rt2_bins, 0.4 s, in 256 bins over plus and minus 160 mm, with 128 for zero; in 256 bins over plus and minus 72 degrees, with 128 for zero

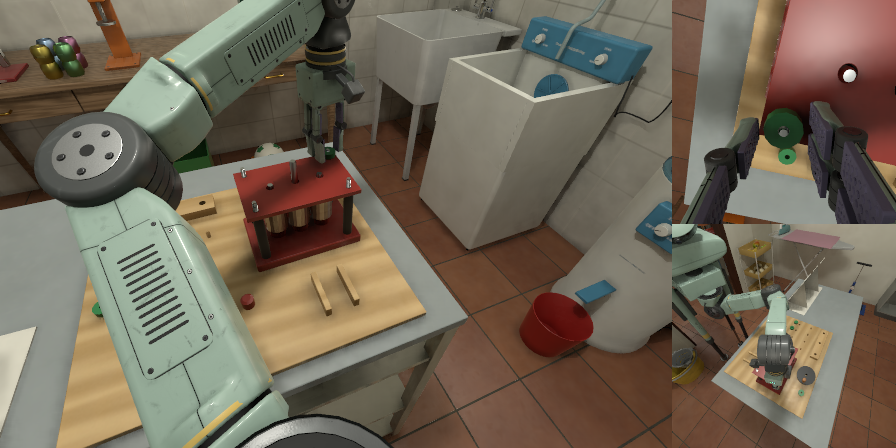R 768 -87 172, 0 0 -100, -45 89 0, 38. Base. Head -10 45. Camera 237 -14 492, 70 -12 -70, -17 -99 0

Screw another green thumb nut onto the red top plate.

0 135 131 155 128 128 147 159 128 128 128 128 128
